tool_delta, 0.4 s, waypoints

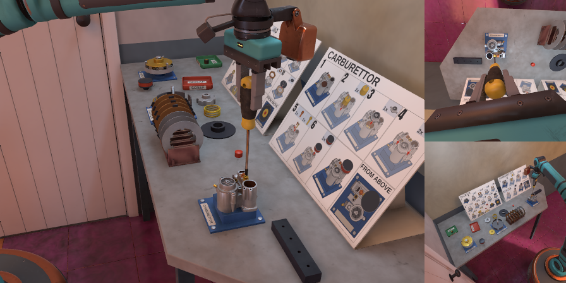R 69 316 705, 1 100 0, -51 0 86, 33. Camera 581, 0 50 87, 100 0 0

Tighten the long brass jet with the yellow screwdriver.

R501500500499500385490
